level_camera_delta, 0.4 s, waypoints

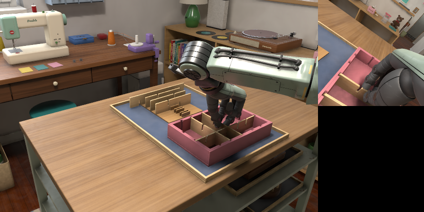R 184 412 741, 3 99 10, 80 -9 59, 0, tips 19 49 148, 32 66 150, 6 66 150, -14 51 68. Base. Camera 1330, 1 44 90, 100 -2 0

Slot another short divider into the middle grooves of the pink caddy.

R500506500500500500500t503529487i495485493m500486493r500499500 B500500500
